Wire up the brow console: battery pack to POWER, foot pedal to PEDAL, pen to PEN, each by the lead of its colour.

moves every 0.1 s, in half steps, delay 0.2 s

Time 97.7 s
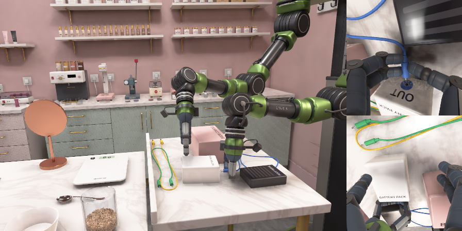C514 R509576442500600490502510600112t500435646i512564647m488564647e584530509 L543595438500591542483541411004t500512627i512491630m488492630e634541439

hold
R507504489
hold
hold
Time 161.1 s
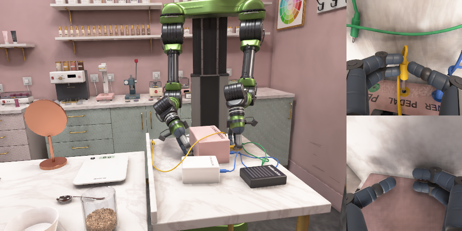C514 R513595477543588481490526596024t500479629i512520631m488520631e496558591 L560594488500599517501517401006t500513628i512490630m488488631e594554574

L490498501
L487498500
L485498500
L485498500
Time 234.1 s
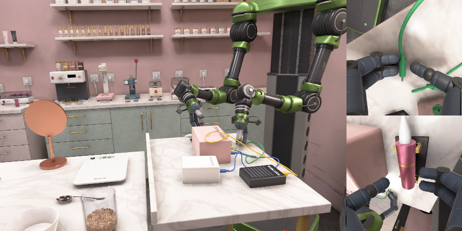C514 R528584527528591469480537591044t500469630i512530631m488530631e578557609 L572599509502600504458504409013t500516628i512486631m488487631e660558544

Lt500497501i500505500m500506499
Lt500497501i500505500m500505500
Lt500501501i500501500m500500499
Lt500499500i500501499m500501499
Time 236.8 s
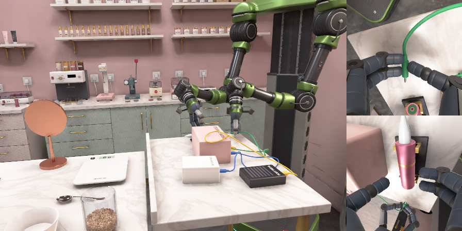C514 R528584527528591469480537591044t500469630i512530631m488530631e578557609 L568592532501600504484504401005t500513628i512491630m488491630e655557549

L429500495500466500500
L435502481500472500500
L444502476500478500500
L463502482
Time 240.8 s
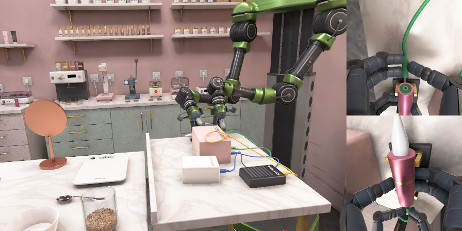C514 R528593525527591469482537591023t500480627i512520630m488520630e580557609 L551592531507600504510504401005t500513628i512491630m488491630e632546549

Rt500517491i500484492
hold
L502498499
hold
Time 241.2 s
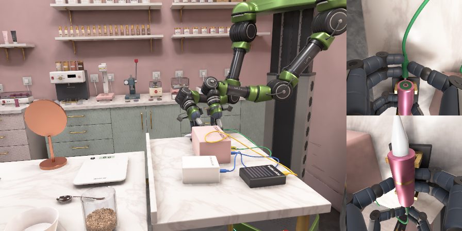C514 R528593525527591469482537591023t500480627i512520630m488520630e580557609 L550591531512599505510504401005t500513628i512491630m488491630e628543548

hold
L500498500
L497498499
L497498497
L495500497
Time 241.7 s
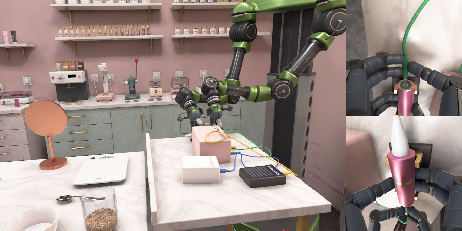C514 R528593525528591469482537591023t500480627i512520630m488520630e580557609 L549591531512599505510504401005t500513628i512491630m488491630e627543548

L495498497
L496498499
L496498499
hold
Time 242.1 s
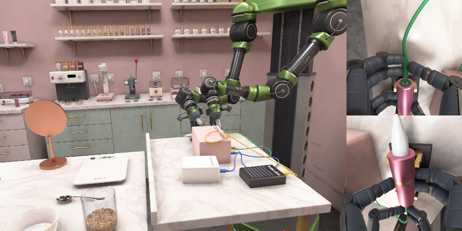C514 R528593525527591469482537591023t500480627i512520630m488520630e580557609 L548591530512599505510504401005t500513628i512491630m488491630e626542548

L500498500500500500500
hold
hold
Rt500517492i500484491m500484491 L502498499
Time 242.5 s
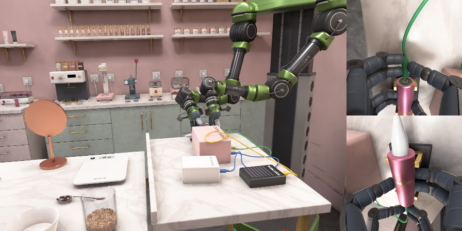C514 R528593525527591469482537591023t500480627i512520630m488520630e580557609 L548591530512599505510504401005t500513628i512491630m488491630e625541548

L500498500
L497498499
L496498499
hold
Lt500496498i500503499m500504498
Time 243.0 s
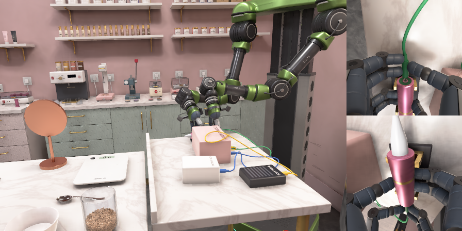C514 R528593525527591469482537591023t500479628i512519630m488520630e580557609 L547591530513599505510504401004t500513628i512491630m488491630e625541548

hold
hold
L502500499499500509500
L502502499497500516500i500504498
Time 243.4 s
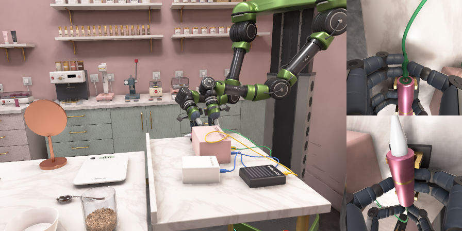C514 R528593525527591469482537591023t500479628i512519630m488520630e580557609 L547591530513599505510504401004t500512628i512491630m488491630e625541548

L502504499495500523500
L503504501493500525500
L503502501496500520500
hold
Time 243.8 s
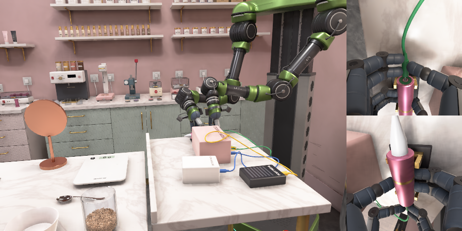C514 R528593525528591469482537591023t500479629i512519630m488519629e580557609 L547592530505600503510503400004t500512628i512491630m488492630e630545549

hold
hold
hold
L502498499
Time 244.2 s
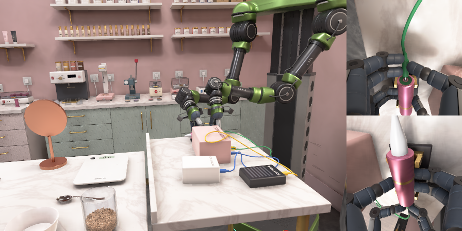C514 R528593525528591469482537591023t500479629i512519630m488519629e580557609 L547593530498600502509502400004t500512628i512491630m488492630e632546549

Lt500497499i500503499m500503499
Lt500499500i500501500m500501500
Lt500501500i500499500m500499500
Lt500502500i500498500m500498500
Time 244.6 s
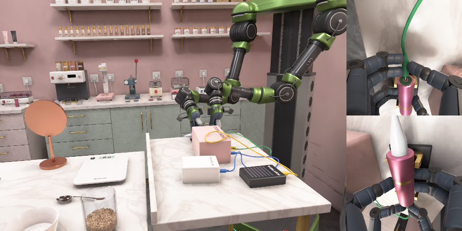C514 R528593525528591469482537591023t500479629i512519630m488519629e580557609 L547593530498600502509502400004t500512628i512491631m488491630e632546549

Lt500504500i500496500m500496500
Lt500504500i500496500m500496500
Li500495500m500495500
Lm500496500
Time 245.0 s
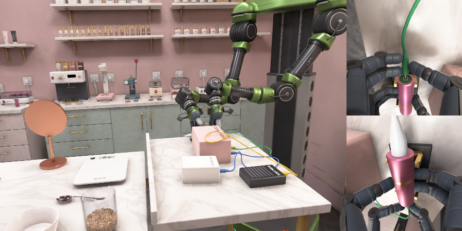C514 R528593525528591469482537591023t500479629i512519630m488519629e580557609 L546592530498600502509502400012t500516628i512487631m488488630e632546549

Lt500500501i500497500m500497500
L504502499499498509500t500500501
L506504498497496518500m500499500
L508508498498496526500
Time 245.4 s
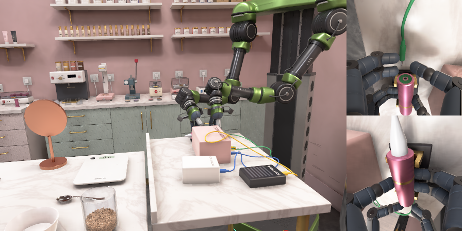C514 R528593525528591469482537591023t500479629i512519630m488519629e580557609 L546593530497600502510502400016t500517629i512484631m488484630e633546549

L508506498498496528500
L508504498498496521500
hold
L502500499
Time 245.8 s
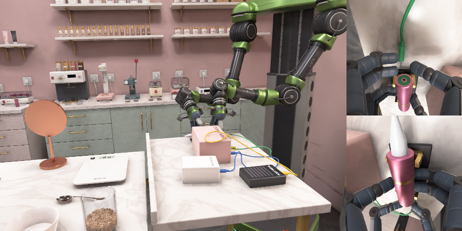C514 R529593525528591469482537591023t500479629i512519630m488519629e580557609 L547594530483599500512502401017t500517629i512484631m488484631e640551549

hold
hold
hold
L508500504502504493500t500504500i500496500m500496500
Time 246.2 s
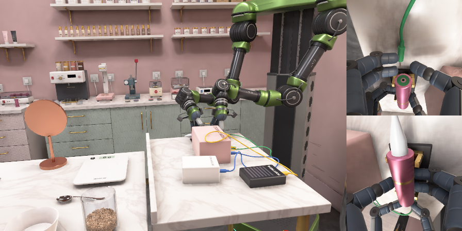C514 R528593525528591469482537591023t500479629i512519630m488519629e580557609 L547594530482598500512502401017t500517629i512484631m488484631e641551549

L513502506503508484500
L518504509507512475500i500497500
L518506511507514470500
L518512509507512475500
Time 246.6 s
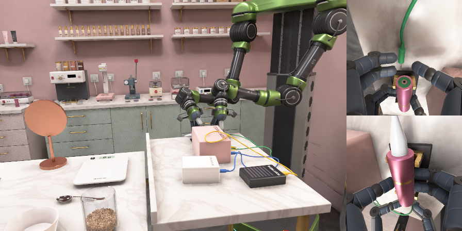C514 R528593525527591469482537591023t500479629i512519630m488519629e580557609 L548594530488599502509503400023t500521629i512480631m488480631e639550549

L513518506
L510524505
L507526502501502497500
L505520503
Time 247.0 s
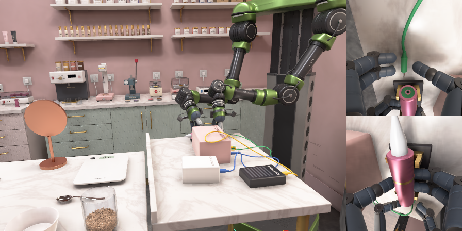C514 R528593525528591469482537591023t500479629i512519630m488519629e580557609 L550597532499600505504505400024t500521629i512480631m488480631e636549549

hold
hold
L503508501t500501502
hold
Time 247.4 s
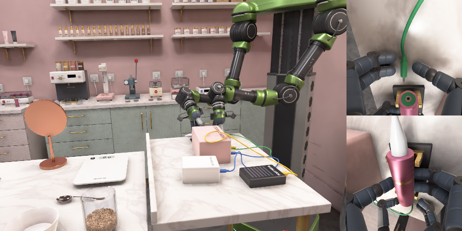C514 R529593525527591469482537591023t500479629i512519630m488519629e580557609 L550599532499600505504505400023t500520628i512480631m488480631e636549549

hold
Lt500497502i500505500m500505500
hold
Li500505500m500505500
Lt500497501i500505500m500505500
Lt500497501i500505500m500505500
Lt500497501i500505500m500505500
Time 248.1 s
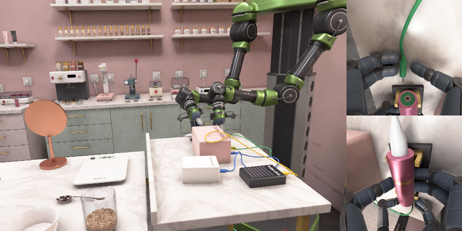C514 R529593525527591469482537591023t500479629i512519630m488519629e580557609 L550599531499600505504505400015t500517628i512485631m488485631e636549549

Lt500497502i500505500m500505500
Lt500497502i500505500m500505500
Lt500502502i500501500m500501500
Lt500500499i500501499m500501499
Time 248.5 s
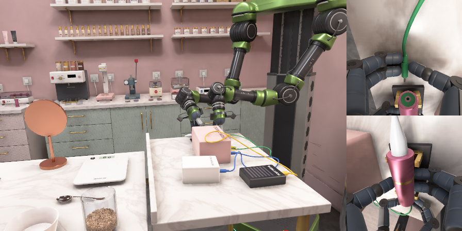C514 R528593525527591469482537591023t500479629i512519630m488519629e580557609 L550599531499600505504505400006t500513628i512491631m488490631e636549549

Lt500498498i500503497m500503497
Lt500496498i500504497
Li500503498
hold
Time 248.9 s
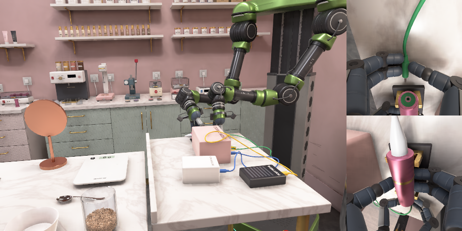C514 R528593525528591469482537591023t500479629i512519630m488519629e580557609 L550599532500600505504505400005t500513627i512492630m488491630e636549549

Lt500497500
hold
hold
L503502503t500498500
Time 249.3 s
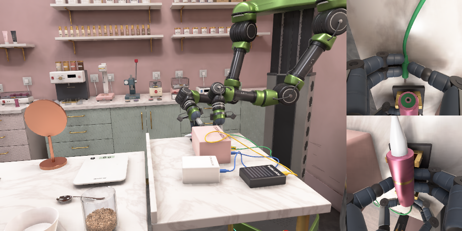C514 R528593525527591469482537591023t500479629i512519630m488519629e580557609 L550599532500600505504505400005t500513627i512492630m488491630e636549549

L503498503t500499500i500502499m500502499
L505490503500498500500t500499501
L505480503t500500501i500501500m500501500
L504472501499496503500
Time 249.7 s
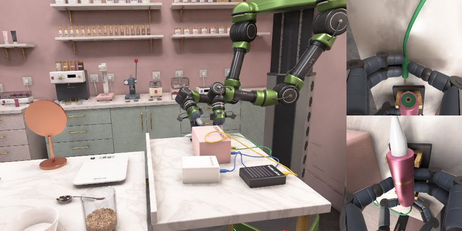C514 R528593525528591469482537591023t500479629i512519630m488519629e580557609 L550599532500600505504505400006t500514628i512492630m488491630e636549549

L504466501t500499500
L504454501499494504500
L502444499501494504500
L489444497499492504500
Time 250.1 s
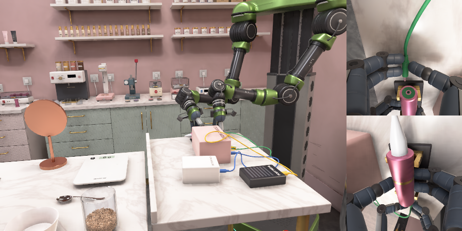C514 R528593525528591469482537591023t500479629i512519630m488519629e580557609 L551593532498600505507505400006t500514629i512491630m488491630e636549549

L472454492499492504500
L457470489499492504500
L447486485499492504500t500499500m500501500
L447496485499492504500t500498501i500503500m500503500
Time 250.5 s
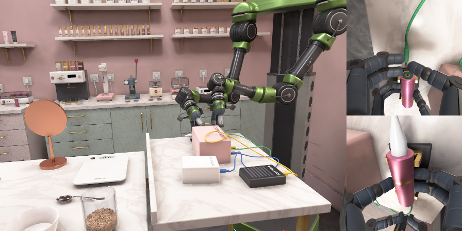C514 R528593525528591469482537591023t500479629i512519630m488519629e580557609 L547587531496600504510505401004t500513628i512492630m488492630e632546549

L456502487499494504500t500496501i500504500m500504500
L472506492t500496501
L486508496501498502500t500495500
L496508499t500495500
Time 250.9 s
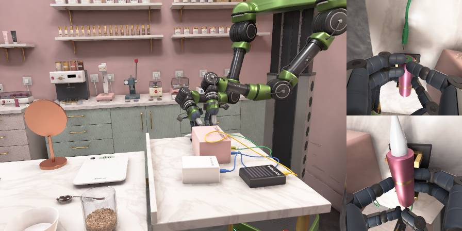C514 R528593525528591469482537591023t500479629i512519630m488519629e580557609 L539587529494600504514505401000t500510629i512495630m488495630e626542548

L501508502t500499499i500501500m500501500
Lt500499499i500502499m500502499
Lm500502500
hold
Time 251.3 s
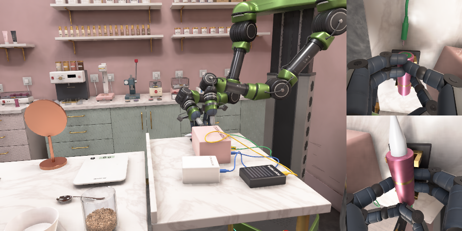C514 R528593525527591469481537591023t500479629i512519629m488520629e580557609 L538587529493600504514505401000t500507628i512496630m488496630e625541548

R502498499 L502498499i500501500m500501500
hold
hold
hold
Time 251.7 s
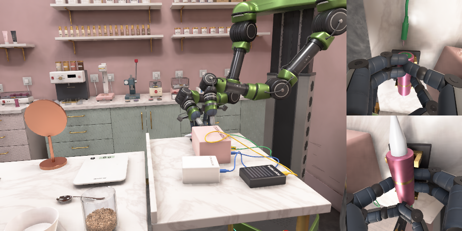C514 R528593525528591469481537591023t500479629i512519630m488519629e580557609 L538587528494600504514505401000t500507628i512497630m488497630e625541548

hold
L518498505499502498500
L530496507499506498500t500504501i500496500m500496500
L541498510501508496500t500510501i500488500m500488500
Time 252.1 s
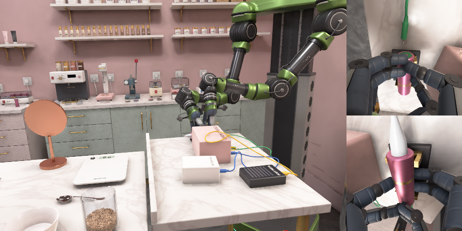C514 R528593525528591469481537591023t500479629i512519629m488519629e580557609 L539587529494600504514505401000t500507628i512497630m488497630e625541548

L543500509501510496500t500513501i500484500m500484500
L543508511500510494500t500510501
L541516510500510494500
R503498501 L537524509501510496500
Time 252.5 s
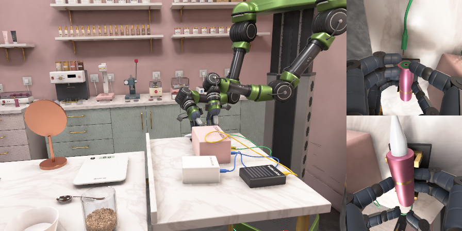C514 R528593525528591469482537591023t500479629i512519629m488519629e580557609 L544587530496600505509505401019t500519629i512483630m488483630e630545548

L530526507501508496500t500501500
L523530505
L514530504
L509534501
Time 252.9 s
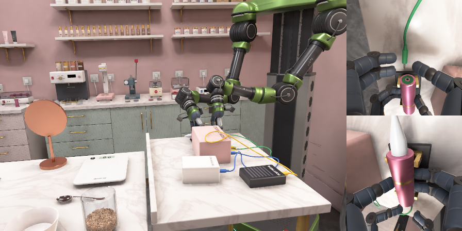C514 R528593525528591469482537591023t500479629i512519629m488519629e580557609 L549592531499600505505505400023t500521630i512480630m488480630e634548549

L504534501
L504532501
L503530501
L503522501
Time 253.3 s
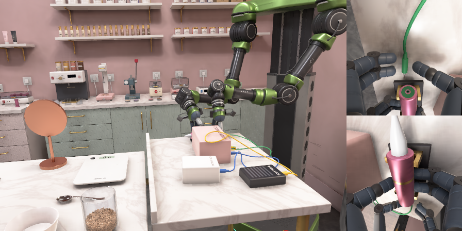C514 R528593525528591469482537591023t500479629i512519629m488519629e580557609 L550597532500600505505505400024t500521630i512480630m488480630e635548549

hold
Lt500501501
hold
Lt500502502
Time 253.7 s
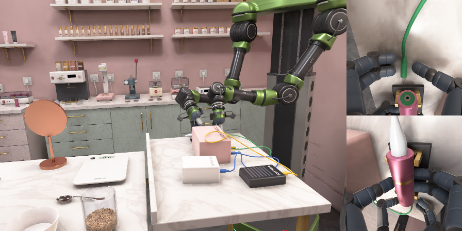C514 R529593525527591469481537591023t500479629i512519629m488519629e580557609 L550599531499600504505504400023t500520628i512480630m488480630e635548549

Rt500518489m500485493
Lt500499502i500504500m500504500
Lt500497502m500505500
Li500504501
L503508503t500497501i500505500m500505500
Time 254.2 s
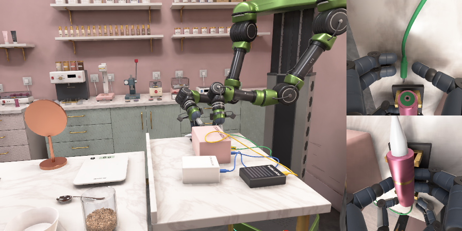C514 R528593525527591469481537591023t500479629i512519629m488519629e580557609 L550599531499600504505504400018t500518628i512483630m488484630e635548549

Lt500497501i500505500m500505500
Lt500497502i500505500
Li500505500m500505500
Lt500497502i500505500m500505500
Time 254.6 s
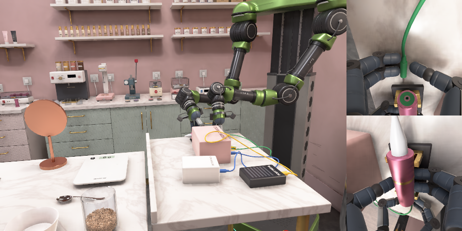C514 R528593525527591469482537591023t500479629i512519629m488519629e580557609 L550599531499600504505504400010t500515628i512488631m488488630e635548549

Lt500497502i500505500m500505500
Lt500501501i500501500m500500499
Lt500498499i500503498m500502498
Lt500496498i500504497m500504497
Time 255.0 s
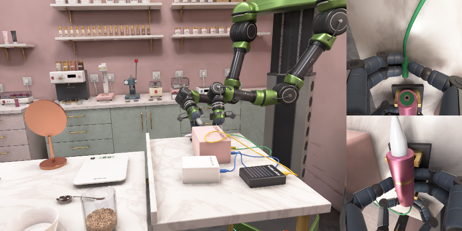C514 R528593525527591469482537591023t500479629i512519629m488519629e580557609 L550599531499600504505504400005t500514629i512491631m488491631e635548549

Lt500495498i500505497m500505498
hold
hold
hold
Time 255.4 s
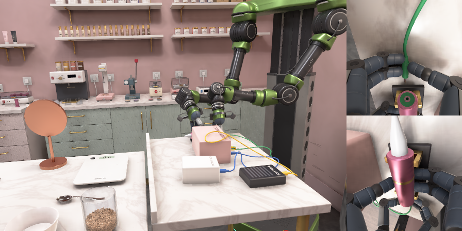C514 R528593525528591469482537591023t500479629i512519629m488519629e580557609 L550599531500600505505505400004t500513627i512492630m488492630e635548549

L505504503
L505500503
L505492503
L507486502
L509480501
L509472501501500502500
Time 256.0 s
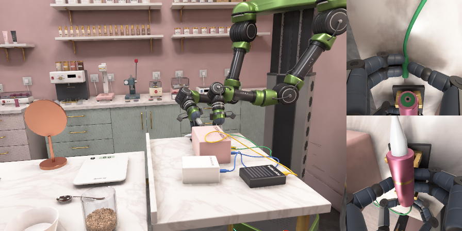C514 R528593525528591469482537591023t500479629i512519629m488519629e580557609 L550598532500600505505505400004t500513628i512492630m488492630e636548549

L509460501501498502500
L507444502499496504500
L500436500499492504500
L493436498499492504500
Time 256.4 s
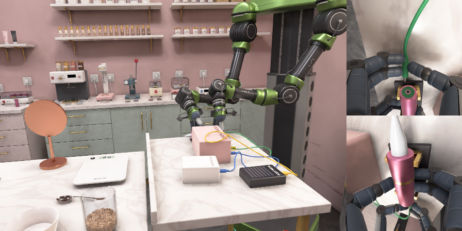C514 R528593525528591469482537591023t500479629i512519629m488519629e580557609 L551593532499600505505505400004t500513628i512492630m488492630e636549549

L473452494499492504500
L455472489500492506500
L443492487502492506500
L443502487501492504500
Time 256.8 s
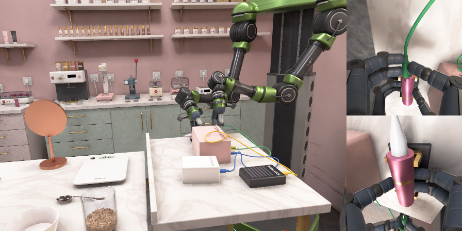C514 R528593525528591469482537591023t500479629i512519629m488519629e580557609 L546585531495600505510505401004t500513628i512492630m488492630e633547549

L457510489
L470514493
L486512496499498503500
hold
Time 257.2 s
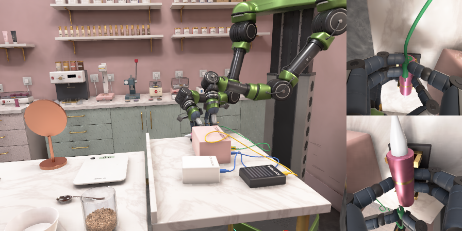C514 R528593525528591469482537591023t500479629i512519630m488519629e580557609 L539586529494600505513506401004t500513628i512492630m488492630e626542548

hold
hold
hold
L503502501
L503504501
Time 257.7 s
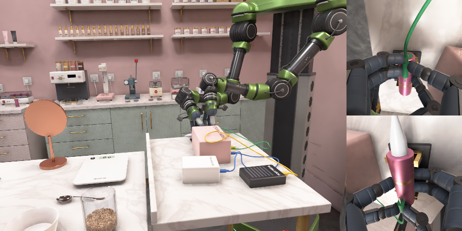C514 R528593525528591469482537591023t500479628i512519629m488519629e580557609 L538587529493600504513505401004t500513628i512492630m488492630e625541548

L503506501
L502508499
L502510499
L504512499
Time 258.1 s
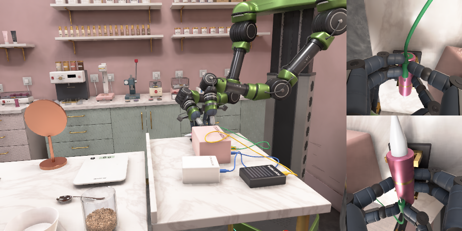C514 R528593525527591469481537591023t500479628i512519629m488520629e580557609 L538587529493600504513505401004t500513628i512492630m488492630e625541548

hold
hold
hold
L503512501
L503514501
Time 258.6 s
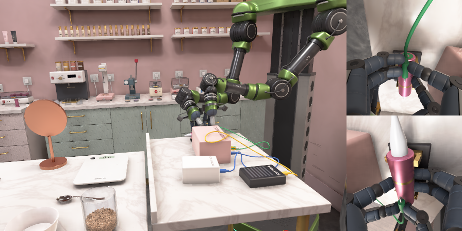C514 R528593525527591469481537591023t500479628i512519629m488520629e580557609 L538588529493600504513505401004t500513627i512492629m488492630e625541548

L503516501
L504516501
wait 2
L504518501
hold
L504520501
L504522501
hold
